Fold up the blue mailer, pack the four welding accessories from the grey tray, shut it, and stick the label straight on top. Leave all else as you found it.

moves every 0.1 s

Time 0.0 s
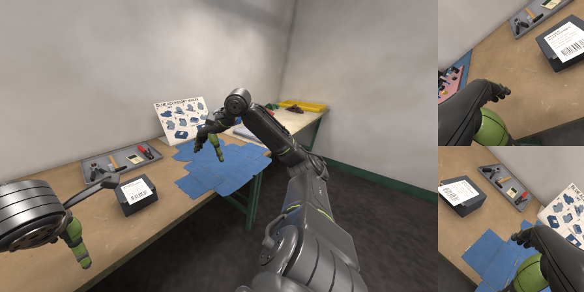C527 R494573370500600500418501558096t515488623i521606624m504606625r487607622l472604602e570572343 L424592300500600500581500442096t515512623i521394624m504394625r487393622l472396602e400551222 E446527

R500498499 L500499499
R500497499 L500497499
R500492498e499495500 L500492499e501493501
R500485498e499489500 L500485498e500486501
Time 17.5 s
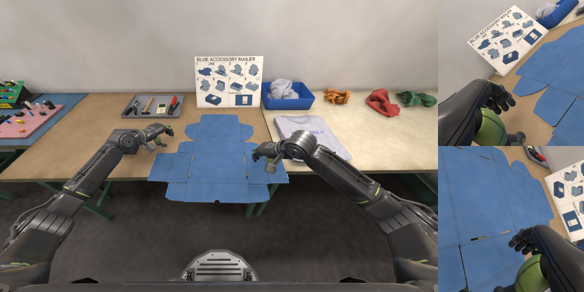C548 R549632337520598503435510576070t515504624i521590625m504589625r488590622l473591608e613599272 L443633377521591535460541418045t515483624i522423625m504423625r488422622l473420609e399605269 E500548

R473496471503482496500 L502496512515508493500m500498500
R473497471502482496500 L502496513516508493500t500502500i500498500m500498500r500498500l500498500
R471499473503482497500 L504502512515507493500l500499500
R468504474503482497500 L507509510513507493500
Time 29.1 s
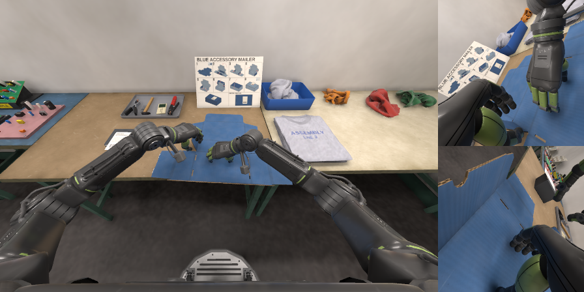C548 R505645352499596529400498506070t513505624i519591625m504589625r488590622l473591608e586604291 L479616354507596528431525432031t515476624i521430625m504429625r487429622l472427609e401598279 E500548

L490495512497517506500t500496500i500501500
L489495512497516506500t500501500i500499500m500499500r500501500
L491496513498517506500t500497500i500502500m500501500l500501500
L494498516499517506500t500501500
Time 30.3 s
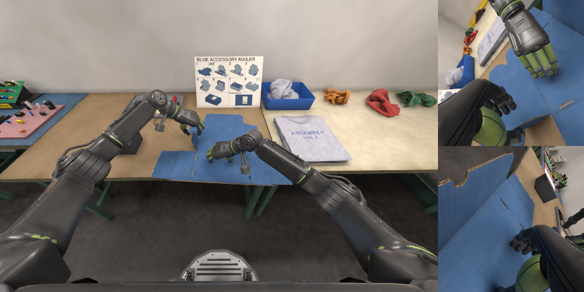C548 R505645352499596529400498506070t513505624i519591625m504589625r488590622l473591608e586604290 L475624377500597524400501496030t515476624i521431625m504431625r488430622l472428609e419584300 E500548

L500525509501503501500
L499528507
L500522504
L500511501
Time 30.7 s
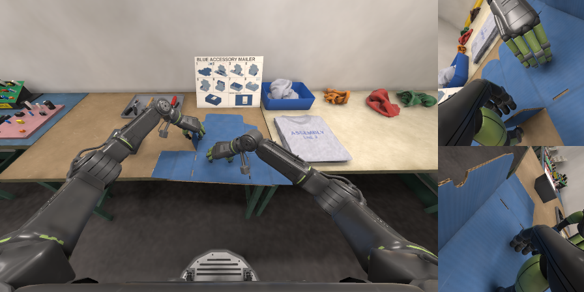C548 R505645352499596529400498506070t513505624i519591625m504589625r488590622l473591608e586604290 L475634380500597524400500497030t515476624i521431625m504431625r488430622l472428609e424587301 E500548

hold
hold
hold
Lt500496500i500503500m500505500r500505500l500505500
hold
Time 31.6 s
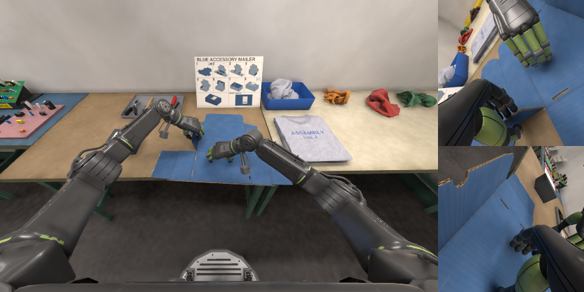C548 R505645352499596529400498506070t513505624i519591625m504589625r488590622l473591608e586604290 L475634380500597524400500497018t515471624i521436625m504440625r488439622l472437609e425587301 E500548

Lt500497500i500504500m500505500r500505500l500505500
Lt500496500i500504500m500505500r500505500l500505500
Li500504500m500505500r500506500l500506500
Lt500496500i500504500m500505500r500506500l500506500
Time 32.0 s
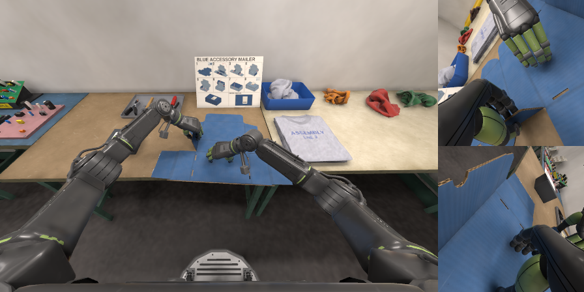C548 R505645352499596529400498506070t513505624i519591625m504589625r488590622l473591608e586604290 L475634380500597524400500497008t515467624i521441625m504446625r487445622l472444609e424587301 E500548

Lt500496500i500504500m500505500r500505500
Lt500496500i500504500
Lt500501500i500504500m500501499
Li500504500m500500499
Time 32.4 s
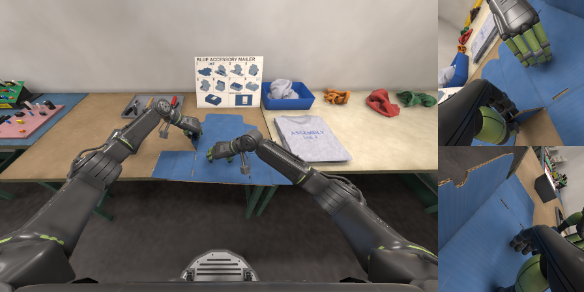C548 R505645352499596529400498506070t513505624i519591625m504589625r488590622l473591608e586604290 L475634380500597524400500497004t515466625i521446625m504448626r487449622l472447609e424587301 E500548

Lt500498499i500502500m500501499r500503499l501502500
Lt501486496i500504498m500504499r500504500l501504500
Lt502475491i499509495m501507497
Lt503469486i499513493m501509495r501505498
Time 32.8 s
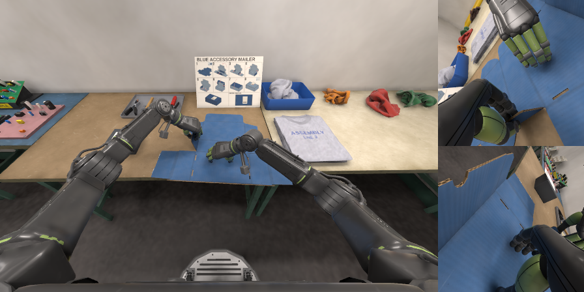C548 R505645352499596529400498506070t513505624i519591625m504589625r488590622l473591608e586604290 L475634380500597524400500498000t515463624i521450624m504449625r487449623l473450609e425587301 E500548

L501496496i499511495m501510495r502508496e496497500
L503492489
L504489483
L503488480i499509495
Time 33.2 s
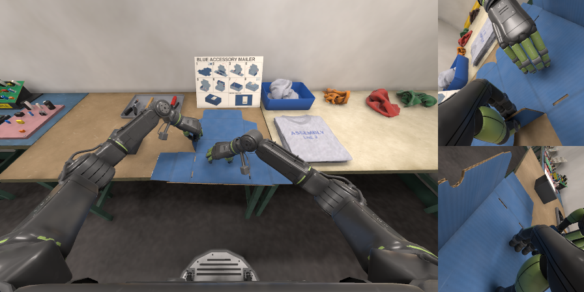C548 R505645351499596528400497505070t513505624i521592625m504589625r488590622l473591608e586604290 L476632375499597525400500498000t515463624i521451623m505450625r487450622l473451609e420587299 E500548

L503489480t504470486m500508495r501507497
L503492479
L503494478
L503496478
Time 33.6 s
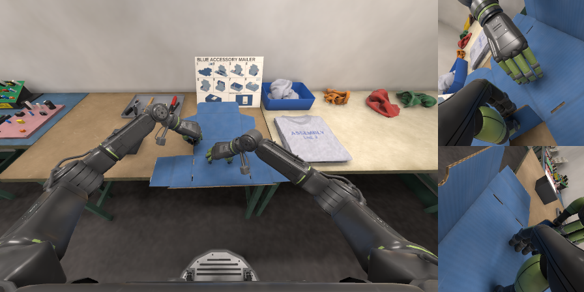C548 R505645351499596528400498505070t516505624i522592625m504589625r488590622l473591608e586604291 L476630367499597525400500498000t515463624i522450623m505451625r487451622l473451609e414589295 E500548

L504498482
L504497490
hold
hold
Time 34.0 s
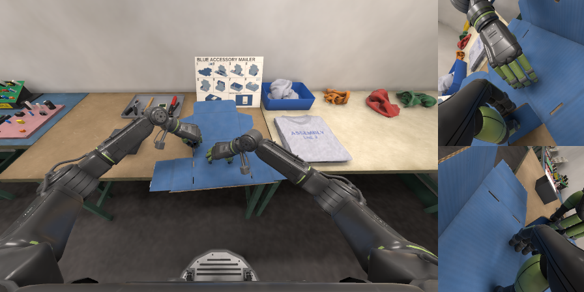C548 R505645351499596528400498505071t515505624i522592625m504589625r488590622l473591608e586604291 L476630364499597525400500497000t515463624i522449624m505451624r487452622l473451609e411590293 E500548

L499498492502493500500
L495499486505487501500
L495501481506489501500t506470486
L498503480507494500500
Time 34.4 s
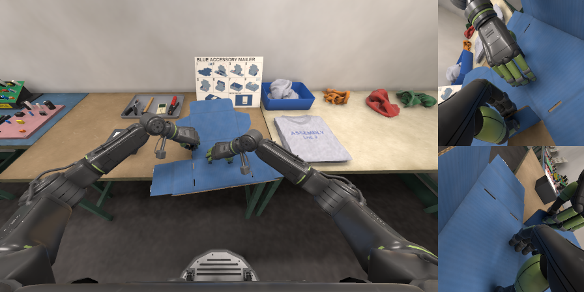C548 R505645351499596528400497505071t514505624i522593625m504589625r488590622l473591608e586604291 L474630359494594533401500484000t514462624i522450623m505450624r487451622l473451609e405592287 E500548

L502506478507497501500i498509496r502507496
L503508478506499501500e487504485
L503509484503499501500
hold
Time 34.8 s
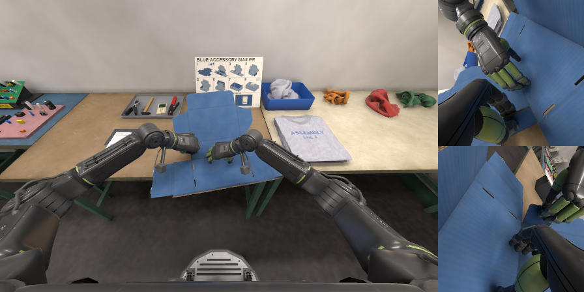C548 R505645352499596528400497505071t514505624i521593625m504589625r488590622l473591608e586604291 L474630354493590542402500482000t513462624i520450623m505450624r488450622l473451609e399593282 E500548

Lt509471486r501506497
hold
L500507496
L500508492498496500500
L499508488498492500500
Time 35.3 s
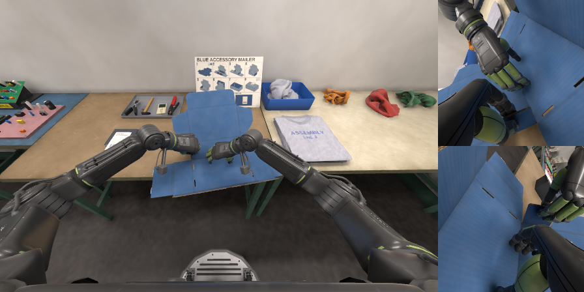C548 R505645352499596528400497505071t514505624i522593625m504589625r488590622l473591608e586604291 L474630353491590542402500479000t513462624i520450623m505450624r487450622l473451609e399593281 E500548

L500509486497493500500t510471486
L502509485497496500500
L503510486
L503511487498498500500
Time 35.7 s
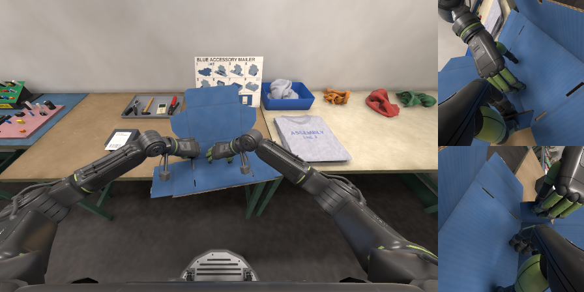C548 R505645352499596528400497505071t514505624i522593625m504589625r488590622l473591608e586604291 L475632349489590541403500474000t513462624i520450623m505449624r487449622l471450610e398595279 E500548

L502509490
Lt511470486i500508497r502508496l503502499
hold
hold
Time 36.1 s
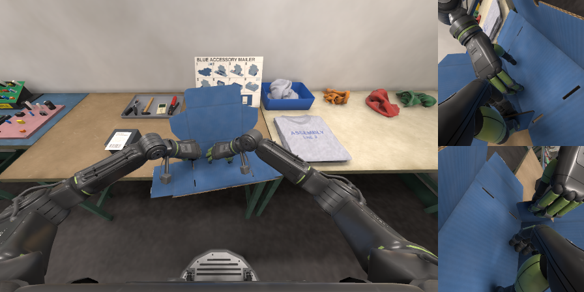C548 R505645352499596528400497505071t514505624i522593625m504589625r488590622l473591608e586604291 L476632347489590542403500474000t514462624i520450624m505449624r488449622l471450609e398595278 E500548

hold
hold
R505501500500500498500 Lr501506497l504502499
R508494499500498498500
R515491497500493499500
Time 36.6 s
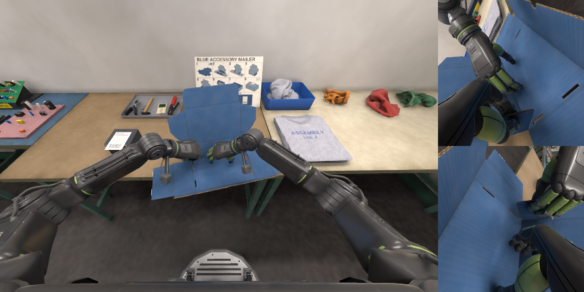C548 R507644351500596528400499504069t514505624i521591626m504589625r488590622l473591608e587603291 L476632347489591541403500474000t515461624i520449624m505450624r488450621l473451609e398595278 E500548

R521491494500489499500t501499501i500498500m500501500 L499506496t509471486i500510495l502501499
R525496493500488499500 L501510493
R522500494500489500500 L502513489t508472486i500512494m500509496r500503498l499500500
R513507496500493500500 L503516487
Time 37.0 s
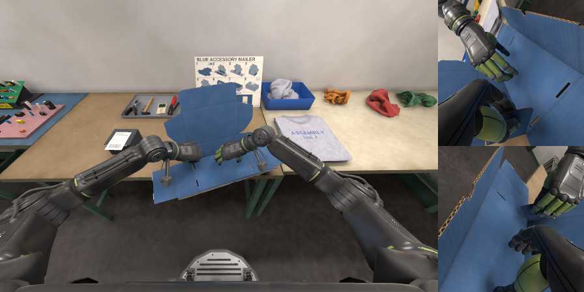C548 R516643349496596528401499487070t515504625i521589626m504589625r488590622l473591608e593601289 L476634345489591540404500473000t517460624i521447624m505450624r488451620l474451608e397596277 E500548

R505512497 L502516489t506473487r500502499l498499500
R501509498 L501512492
Ri500501500 Li498513494m499510495
hold
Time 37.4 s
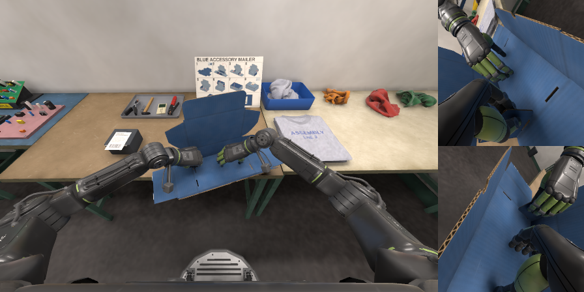C548 R517645349494596528401498485070t515504625i520589625m504589625r488590622l473591608e594602288 L477638342489591541404500473000t519460623i521447625m505449625r488451620l473451608e397598275 E500548

Rt500500499 L500503498
Ri501501500 Lt504474487i500514494m501508496
L500504498498499500500t504476488
R500505499 L500509498496497499500t504477489i501513494
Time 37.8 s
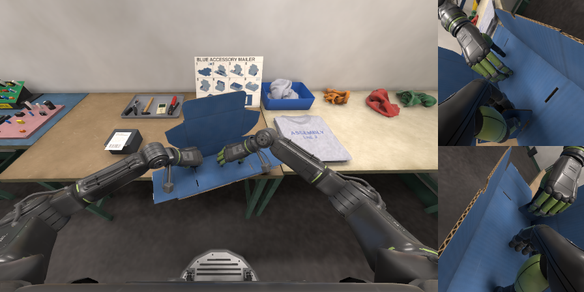C548 R517645349494596528401498485070t515504624i520589625m504589625r488590622l473591608e594602288 L477638342489591540404500473000t518460623i520447625m505449625r488451620l472451608e398598275 E500548

L500514498494495498500t503479490i500512495r501501500
L500519497492493498500t503479491i500511496
Ri502501500 L500524496491493498500t500479491i499510496m499507497
L500525497491493498500
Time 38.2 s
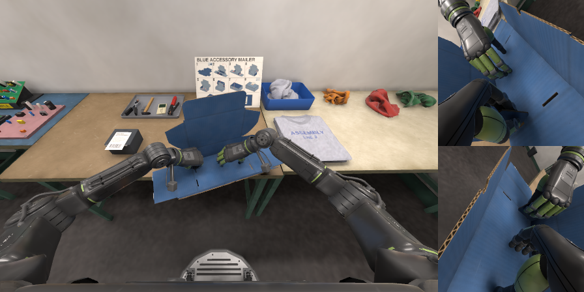C548 R517645349494596528401498485070t515504624i520589625m504589625r488590622l473591608e594602289 L478641342490594532406501465000t516460623i521448625m505449625r488450621l472450608e399600276 E500548

L500524497492493498500t502480491m500507497
Rt500500501i502502501 L499519498494496499500i499509496r500502499
hold
L498516497
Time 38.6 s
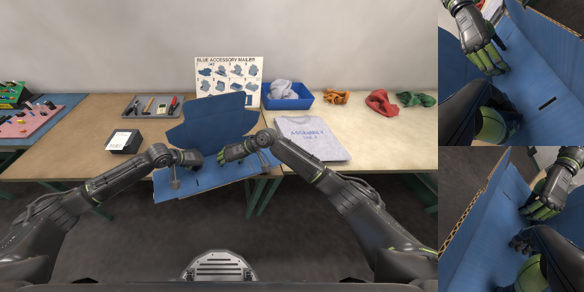C548 R517645350494596528401498485070t515504625i521589626m504589625r488590622l473591608e594602289 L478644342491596526408502460000t514462623i521449624m504450625r488450621l472450608e401601277 E500548

Ri502502500
Lt504475490i499509496
R499506499499502498500 L497515499498501501500t504472487i499511495m501508496
R498506498499504499500t500500499 L495515501498503501500
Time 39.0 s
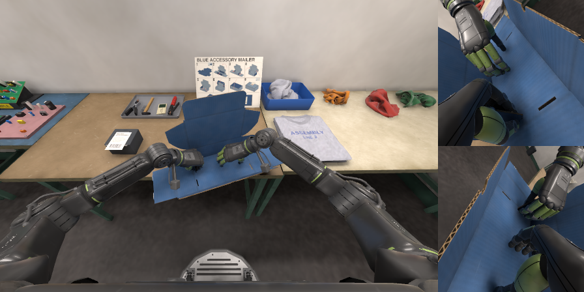C548 R517645350494596528401498487070t515504625i521588626m504589625r488590622l473591608e594602289 L478644343491596526408502461000t514462623i520449624m505450625r488450621l472450608e401601277 E500548

R497506498499505499500 L493514505498505502500t505472487
R496506498499507498500i502504500 L491513509498507502500t505472487
R494506498499508498500 L489513513499508502500
R494506499499508498500 L488513516499508501500
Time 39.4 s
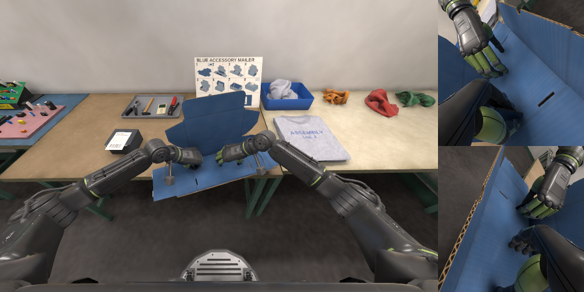C548 R515645349497596528400498498069t515504624i521588626m504589625r488590622l473591608e594603289 L476644345494596525404501472000t516461623i520448624m505450625r488451621l472450608e400599279 E500548

R494506499499508498500i502505499 L488513516499508501500
R493506498499508499500 L488513516500508501500
R493506497499508499500 L489513515500508502500
R494505498499508498500 L489513515500507502500
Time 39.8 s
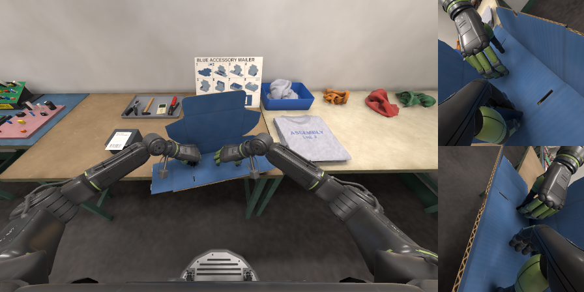C548 R513645348501596528401498510072t514504624i521591625m504589625r488590622l473591608e593605287 L475644349497597526401501484000t516460623i520448624m505450625r488451620l472450608e401597281 E500548

R495505498499507498500t502501501 L490512513500506502500
R496505498499505499500 L492512511500504502500
R497505499i502499501 L493512508499502501500
Ri502498501
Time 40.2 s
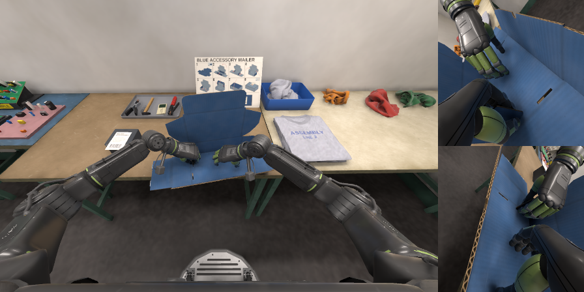C548 R512645348503596528401498516072t514504624i521591625m504589625r488590622l473591608e592606287 L474644351499597526401502489000t516460623i520447624m505450625r488451620l472450608e402596283 E500548

hold
Rt503501500
R500502500i502498500
R504485500498501499500
R510466502498503499500t502501500
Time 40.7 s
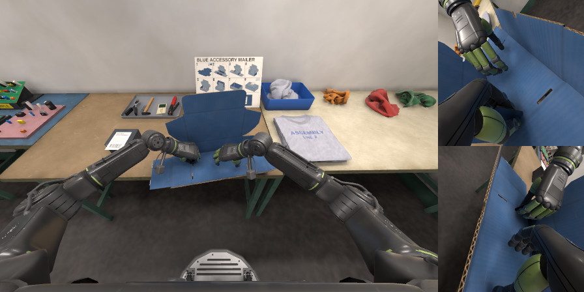C548 R514640347503596527401499517070t517505624i523590625m504589625r488590622l473591608e593605287 L474644352499597526401502489000t516460623i520447624m505450625r488451620l472450608e402596283 E500548

R523461506495507501500t499500500i499499500
R537469509492511502500t498506500i498493500m500494500r500495500l500495501
R545474510491514502500t498512500i498487500m500488500r500489500l500488501
R546476511491515502500i499487500m500488500r500489500l500489500e524481495
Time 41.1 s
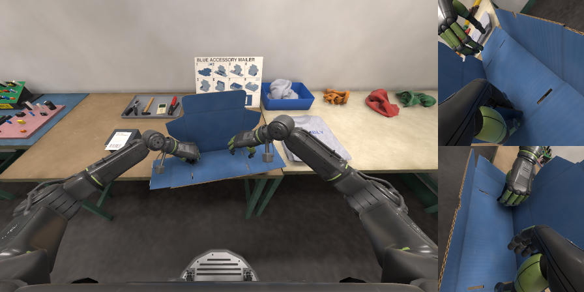C548 R530627350505599516406499534053t515512625i521580625m504581625r488583622l473582611e601598287 L473644352499597526401502489000t516460623i520447624m505450625r488451620l472450608e402596283 E500548

R542484512492516502500t500511500i500489500m500488500r500488500l500493499
R537493514493516502500t500503500i500495500m500495500r500495500l500499499
R532501515495517501500t500502500i500497500m500496500r500495500l500496500
R531503516496518500500t500499500i500500501m500499500
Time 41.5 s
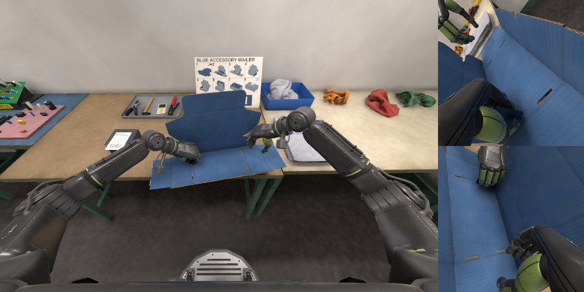C548 R546625356505600505417501556040t515518625i521573625m504573625r488574622l473577609e608593284 L473644352499597526401502489000t516460623i520447624m505450625r488451620l472450608e402596283 E500548

R530505516496518500500t500504500i500497500m500498500
R530505516496518500500t500503500i500499500m500499500
R531505516496519500500t500506499i500497499m500498500
R530505516496518500500t500501500i500501500m500501500
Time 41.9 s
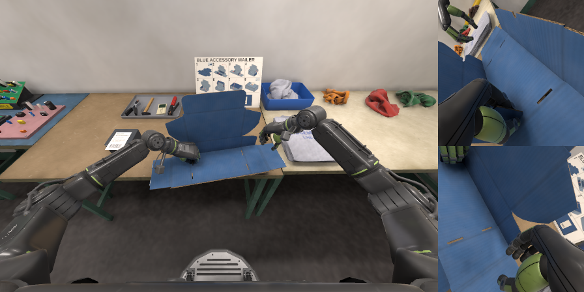C548 R559627362504600498436505577033t515522624i521571625m504571625r488573622l473575609e610592283 L473644352499597526401502489000t516460623i520447624m505450625r488451620l472450608e402596283 E500548

R525507520497517500500m500501500
R518510526497517499500m500501500
R506516536496516499500
R496521541496514498500
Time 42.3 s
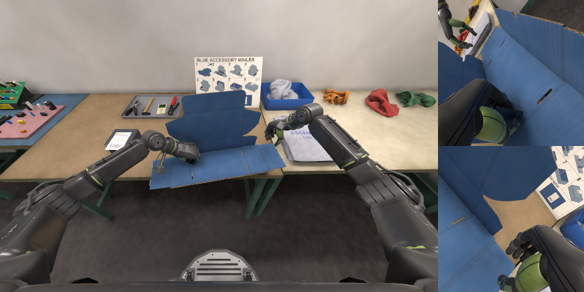C548 R566633374503600491456510589036t515521625i521572626m504572625r488573622l473575609e605592288 L473644352499597526401502489000t516460623i520447624m505450625r488451620l472450608e401596283 E500548

R493524533498510498500
R495523521499506498500
R498523509500503499500
R498521502
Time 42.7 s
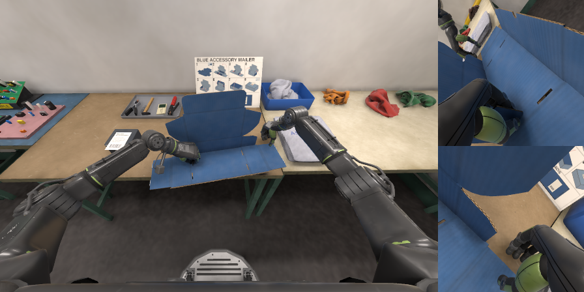C548 R565643381504599488464513593036t515521625i521572626m504572625r488573622l473575609e596593294 L473644351499597526401502489000t516460623i520447624m505450625r488451620l472450608e402596283 E500548

R499514495501501500500
R500505490500502500500
R502500484500504499500
R502499479500506500500
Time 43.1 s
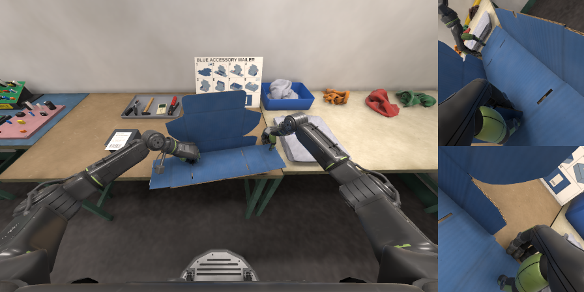C548 R565645376504599489469512594036t515521625i521573626m504573625r488573622l473575609e598596290 L473644352499597526401502489000t516460623i520447624m505449625r488451620l472450608e402596283 E500548

R502500476500506500500
R502500475500506500500
R502500475499506500500i500497499e517502483
R502500477499506500500i500496499e516500485
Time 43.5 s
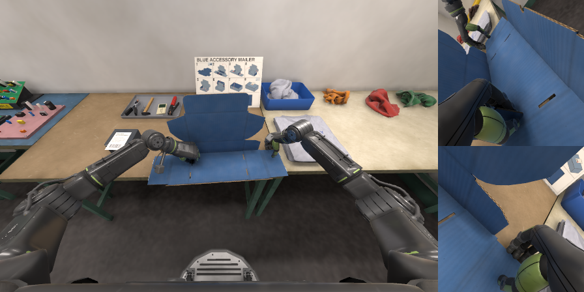C548 R566644365503599489478511597037t515521625i521575626m504573625r488573622l473575609e606598282 L473644352499596526401502489000t515460623i520448624m505449625r488449621l472450608e402596282 E500548

R501500481499505500500 L497512500
R501500486499503500500i501495499
R500500493i501494499
hold
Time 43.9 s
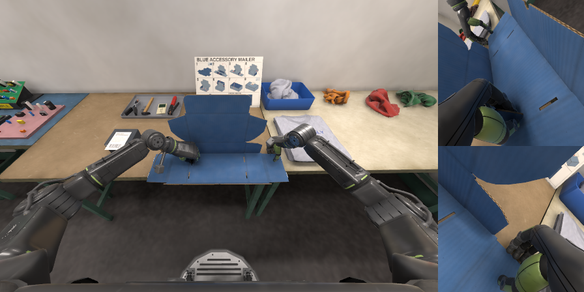C548 R567644360502599488482512598037t515521625i521574625m504572625r488573622l473575609e610598278 L473644352498596526401501490000t515461623i520449624m505449625r488449621l472449609e402596283 E500548

R499499500500500500500i500494499
Ri500494499
Ri500493499
R499499500500499500500
R501496501505494501500
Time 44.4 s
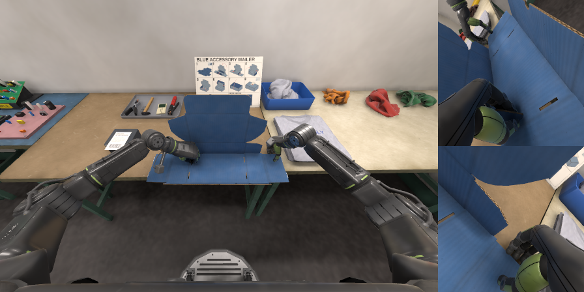C548 R567644361502599490481511598035t515521625i521572625m504572625r488573622l473575609e610598278 L473644352498596526401501490000t515461623i520449624m505449625r488449621l472449609e402596283 E500548

R502492502510489503500
R503491503511487504500i500498500
R503491504511487504500i500503501
R502493504511487504500i500504501
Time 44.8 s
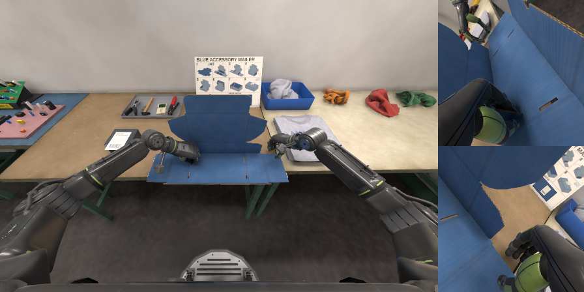C548 R568641362497600506462493592034t515521625i521569625m504572625r488573622l473575609e615597273 L473644352498596527401501490000t515461623i520449624m505449625r488449621l472449609e402596283 E500548

R500494505512487505500
R499496506511487506500i500502500
R498497506510487506500
R495498506510488506500
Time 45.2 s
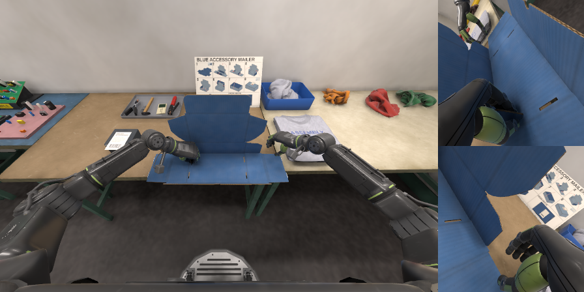C548 R567639365486597520447475581036t515521625i521572625m504572625r488573622l473575609e618596269 L473644352498596527401501490000t515461623i520449624m505449625r488449621l472449609e402596283 E500548

R492499506509489506500
R484501505506492504500
R477502503504495502500
R476502495
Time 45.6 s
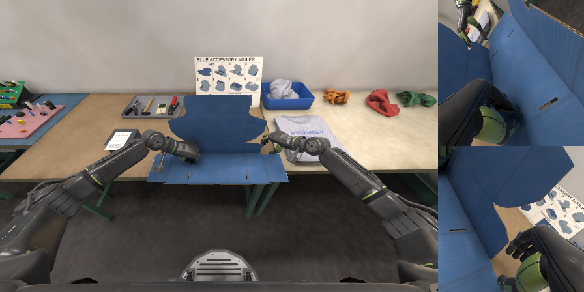C548 R559639367478594527440465572036t515521625i521572625m504572625r488573622l473575609e616599269 L473644352498596527401501490000t515461623i520449624m505449625r488449621l472449609e402596283 E500548

R478501485500502500500
R482500475500505500500
R483499469502507501500
R479499469503509502500
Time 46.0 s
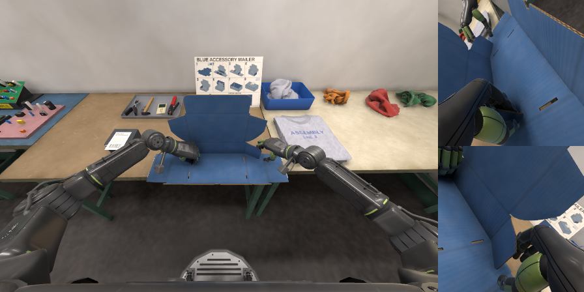C548 R552639356480593530447464576036t515521625i521572625m504572625r488573622l473575609e617601263 L473644352498596527401501490000t515461623i520449624m505449625r488449621l472449609e402596283 E500548

R474498472504510503500
R470498478506511504500
R467499485507512503500
R465500494506513503500
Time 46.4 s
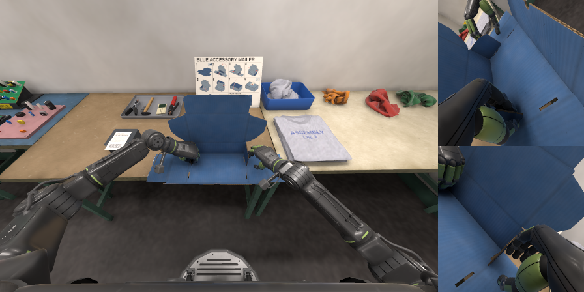C548 R540638348481589542463454581036t515521625i520572625m504572625r488573622l473575609e607616251 L473644352498596527401501490000t515461623i520449624m505449625r488449621l472449609e401596283 E500548

R463501501505512503500
R462501510504511501500
R467500516502510499500i500501500
R479500512501506499500
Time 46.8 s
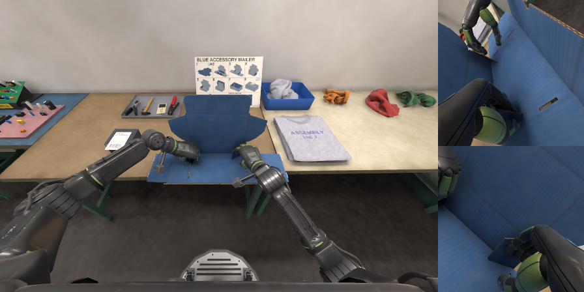C548 R526638352487587548477450583035t515521625i521572625m504572625r488573622l473575609e584629250 L473644352498596527401501490000t515461623i520449624m505449625r488449621l472449609e402596283 E500548

R492500505500502500500
hold
hold
Rm500501500
hold
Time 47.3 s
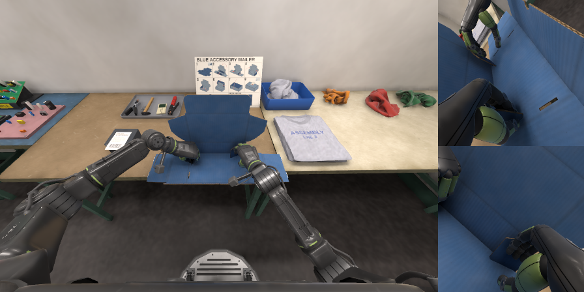C548 R525638352487586548478450584035t515521625i521572625m504572625r488573622l473575609e581630250 L473644352498596527401501490000t515461623i520449624m505449625r488449621l472449609e402596283 E500548

R500502503
Rm500502500
hold
R499500501
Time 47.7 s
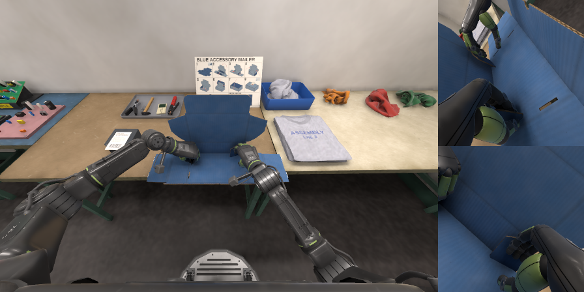C548 R526639353487587548478450584036t515521625i521572625m504572625r488573622l473575609e581630251 L473644352498596527401501490000t515461623i520449624m505449625r488449621l472449609e402596283 E500548

Rm500502501
hold
hold
R508486496494495498500
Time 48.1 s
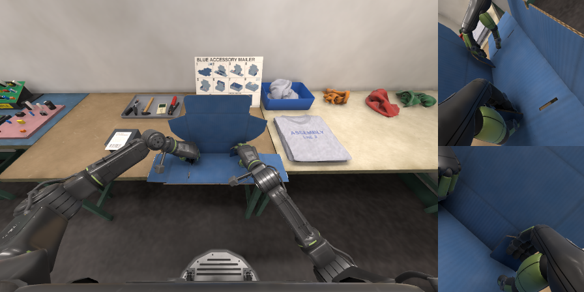C548 R525639353487587548478450584036t515521625i521572625m504573626r488573622l473575609e580630251 L473644352498596527401501490000t515461623i520449624m505449625r488449621l472449609e402596283 E500548

R517472491488491496500
R521468490486489494500
R521470490486488494500
R520472488486489494500m500499500
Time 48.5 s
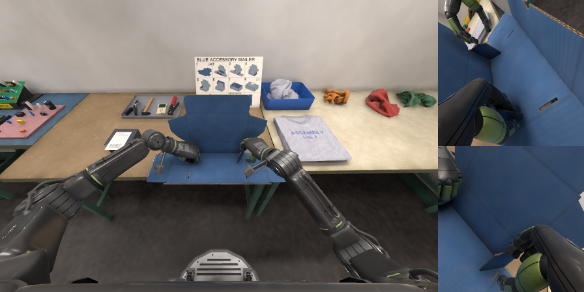C548 R533627348488595530462467586036t515521625i521572625m504574626r488573622l473575609e596620262 L473644352498596527401501490000t515461623i520449624m505449625r488449621l472449609e402596283 E500548

R519475484486489494500
R516486474488490494500
R513497463491491495500
R511505454493491496500
